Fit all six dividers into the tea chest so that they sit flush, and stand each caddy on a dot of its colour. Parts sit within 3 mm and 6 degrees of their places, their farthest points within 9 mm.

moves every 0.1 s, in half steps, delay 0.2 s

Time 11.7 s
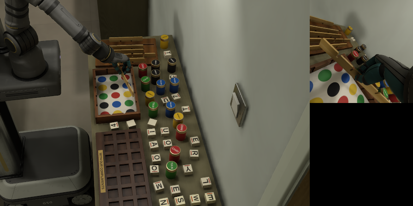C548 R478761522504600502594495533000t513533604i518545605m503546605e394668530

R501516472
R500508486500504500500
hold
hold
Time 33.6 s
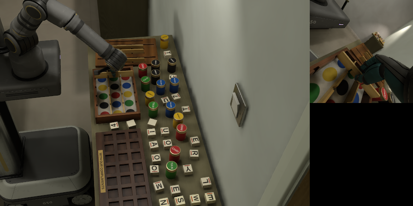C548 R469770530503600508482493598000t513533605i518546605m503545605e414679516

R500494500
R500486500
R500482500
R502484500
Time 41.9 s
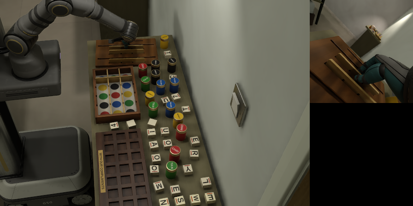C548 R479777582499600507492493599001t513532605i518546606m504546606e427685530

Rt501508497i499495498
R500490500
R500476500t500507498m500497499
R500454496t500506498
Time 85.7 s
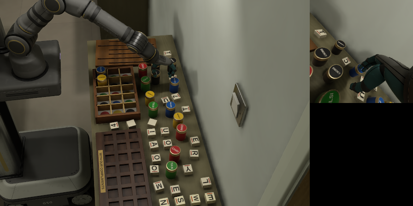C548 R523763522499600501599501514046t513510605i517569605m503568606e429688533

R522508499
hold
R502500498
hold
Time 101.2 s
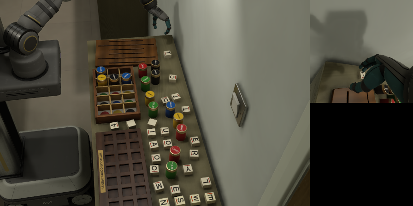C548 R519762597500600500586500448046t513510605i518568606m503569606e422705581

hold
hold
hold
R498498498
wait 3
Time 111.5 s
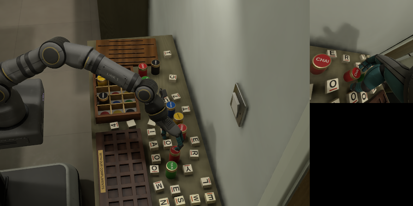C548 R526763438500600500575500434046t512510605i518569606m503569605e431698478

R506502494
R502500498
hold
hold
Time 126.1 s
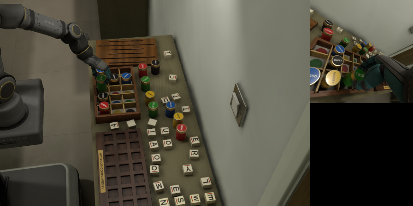C548 R459758510500600500590500456032t513516605i518561605m503561605e382667480

R502546498
R502540498
R500532498t500510498i499493499m500496499
R500520498t500503500i500498500m500499500
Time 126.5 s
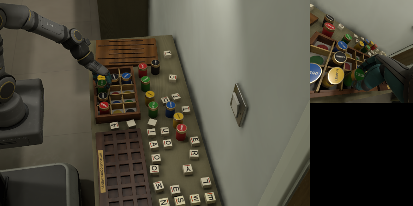C548 R459766509500600500590500456032t513516605i518561605m503561605e385668485

Rt500499500i500501500m500501500
R502504498t500499500i500501500m500501500
R502500500t500499500i500502500m500502500
R502492500t500498500i500502500m500503500
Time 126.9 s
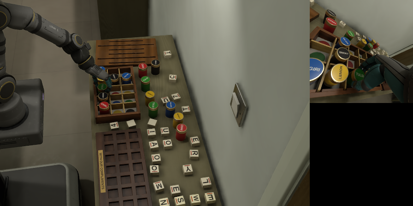C548 R459769509500600500590500456035t513514605i518562605m503562605e386669487

R502480498t500495500i500506500m500506500
R514466494i500505500
R530460489500498500500t500497500
R560468479500496500500
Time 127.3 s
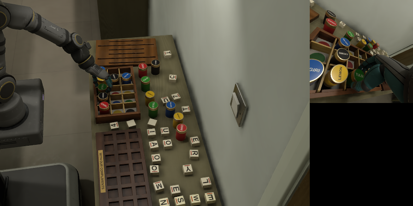C548 R459768509500600500590500456040t513512605i518565605m503565605e386669486

R587482470
R607494464500496500500
R617498461500496500500
R619500459500496498500t500501500
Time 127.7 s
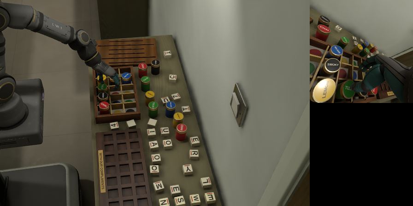C548 R471762505499600500591501458046t512509605i518568605m503568605e390670488

R621500459500496498500
R621500459500496498500
R621498461500496498500
R619500461500496498500
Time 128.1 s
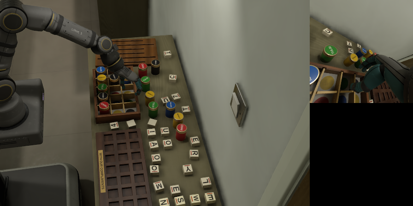C548 R493762498499600500592501460045t512510605i518568605m503568605e404676491

R617502461500494498500
R605508464
R589514470500496498500
R565516477
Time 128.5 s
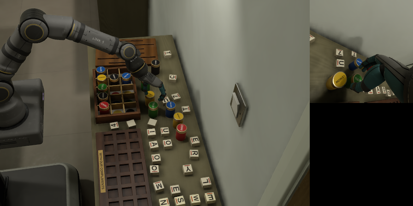C548 R512762492499600499593500462045t512510605i518568605m503568605e416684490

R542512485
R520506492
hold
hold
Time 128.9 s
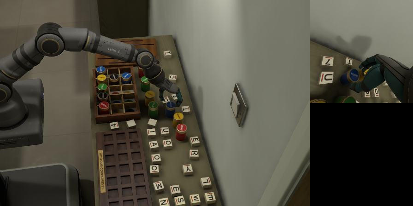C548 R526765488500600499593500464045t512510605i518568605m503568605e426694487

R500500500
hold
R500502500
R500514500502498500500
R500526502
R500530502
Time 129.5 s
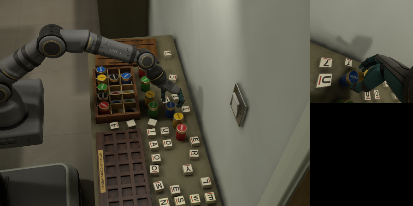C548 R527765488500600499593499464045t512510605i518568605m503568605e427694487

R500524502t500503500i500497500m500497500
R500516500t500505500i500495500m500495500
Ri500495500m500495500
R500504498t500505500i500495500m500495500
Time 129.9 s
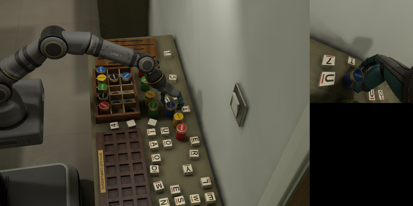C548 R527770488500600500594500465044t513511605i518568605m503568605e428696487

Rt500505500i500495500m500495500
Rt500499500i500499500m500494500
R500498500t500503499i500498499m500499499
R500490500t501508498i499496499m500499499
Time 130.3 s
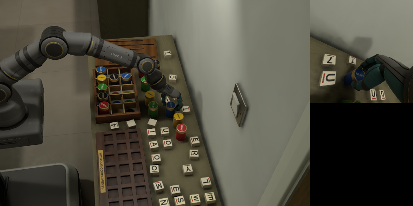C548 R527771488500600500594500465034t513515605i518562606m503561606e428696487

R500478500t501514498i499493499m500498499
R498454498t501513498m500496499
R496434500i500491499m501495499
R480422504502504500500t500512498
R462426507500508502500i500491498
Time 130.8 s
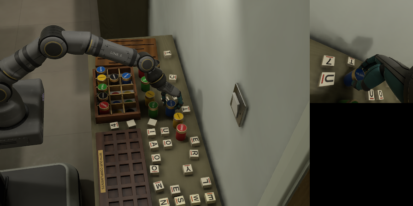C548 R527768488500600500593500465032t513517604i517562605m503562605e427695487

R434444512500512502500
R412464516500512500500
R398484520500512500500
R393494522500512500500
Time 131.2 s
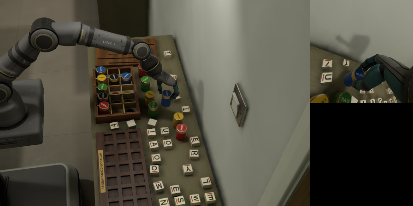C548 R518754490500600500592500460032t512516605i518561605m504561605e416684488

R393500522500514502500
R391500522500514502500
R392504520500514502500
R394510520500514502500
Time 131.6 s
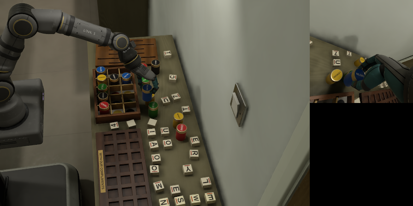C548 R501753493501600501589500454032t512516605i518561605m504561605e405676489

R406520518500514502500
R420524516500512502500
R442522511498510502500
R464516507498508502500
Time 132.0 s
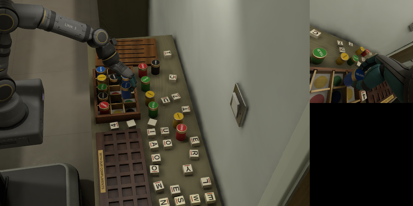C548 R480755497500600501584500445032t512516605i518561605m504561605e391670486

R482508504
Rt502513498m500495499
hold
hold
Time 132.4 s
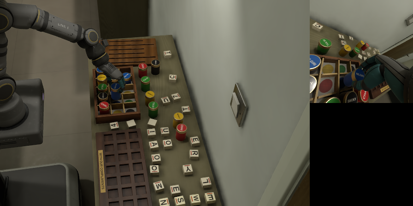C548 R473758499500600500581500442032t512516605i518561605m504561605e389669485

hold
R502518498
R504534500502500498500
R504546500
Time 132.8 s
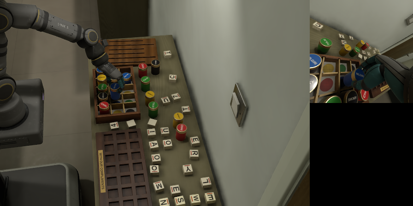C548 R473758499500600500581500442032t513516605i518561605m504561606e389669486

R502546500
R500542498
R500534498t501510498i500494499m500497499
R502520498500500498500t500503500i500498500m500499500
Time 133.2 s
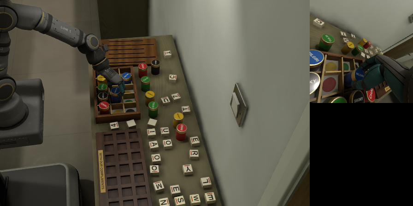C548 R474765499500600501581500442032t513516605i518561605m504561606e392671489

Rt500499500i500501500m500501500
R502502500t500499500i500501500
Rt500499500i500502500m500502500
R500492500t500498500i500503500m500503500
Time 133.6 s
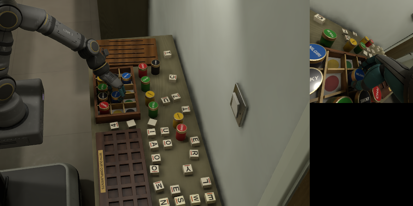C548 R474769499501600501581499442035t513514605i518562605m504562606e394672491

R502480498t500495500i500506500m500506500
R512464492m500506500
R528458487500498500500t500498500i499503500
R555468475
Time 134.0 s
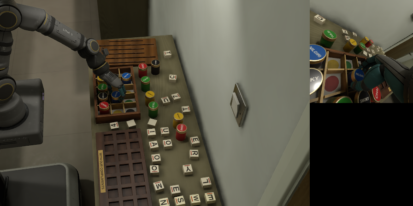C548 R474768499501600501581499442040t513512605i518565605m503565606e393671490

R577482468500496500500
R595494458500496502500
R603498454500496500500
R607500452500496500500
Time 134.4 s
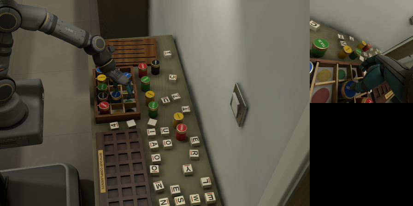C548 R484762495501600501582500443046t513510605i518568605m503569606e399673490

R607500454500496498500
R605500454500496500500
R605500454500496498500
R605500452500496498500
